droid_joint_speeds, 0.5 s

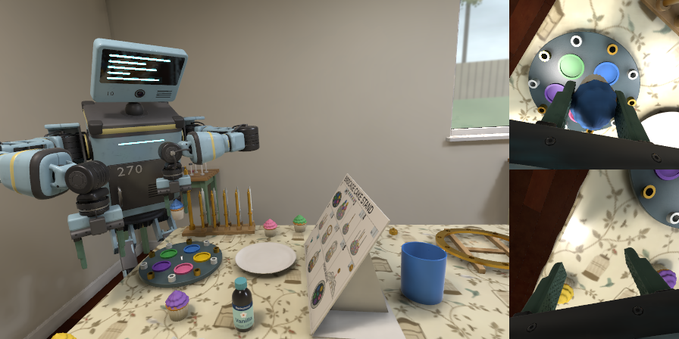R joints 115 38 -100 91 -88 81 -127, 544 -207 150, -1 0 -100, 0 100 0, 74. L joints 112 22 -93 118 86 -87 81, 375 40 165, 0 0 -100, 27 96 0, 46. Torso joints 429. Base. Camera 1286 -225 470, -82 54 -19, 56 83 -6

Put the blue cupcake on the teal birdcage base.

[0.00, 0.00, 0.00, 0.00, 0.00, 0.00, 0.00, 0.33, 0.00, 0.00, 0.00, 0.01, 0.00, 0.00, 0.00, 0.59, 0.000, 0.081, -0.070, 0.345]
